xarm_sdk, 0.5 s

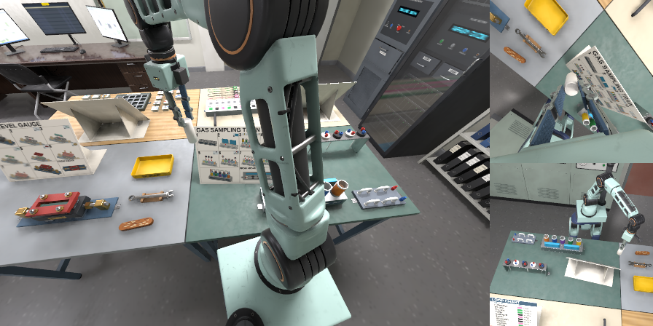R 508 184 403, -1 0 -100, 77 -64 -1, 33. Base. Head -16 52. Camera -8 114 754, 59 -17 -79, -28 -96 0
arm.set_servo_cartesian([508.0, 184.3, 403.3, -179.7, 0.5, 50.1])
arm.set_gripper_position(204)
base.move(0.0, 0.0, 0.0)
head.move(-16.0, 51.9)

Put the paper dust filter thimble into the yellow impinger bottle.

arm.set_servo_cartesian([437.6, 263.8, 342.2, -179.4, 0.4, 50.2])
arm.set_gripper_position(108)
